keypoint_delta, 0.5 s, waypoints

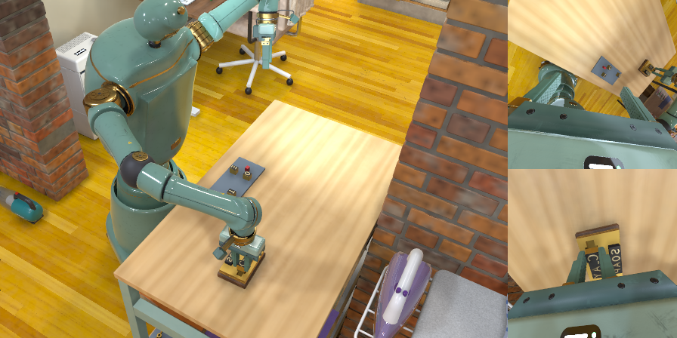R 15 1125 787, 1 100 0, -89 1 45, 23. L 80 875 1397, 4 92 -38, -12 -37 -92, 110. Base. Camera 1185, 3 70 72, 100 -4 0

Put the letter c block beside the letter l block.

R501513501479501509520500489 L500500500 B500500500
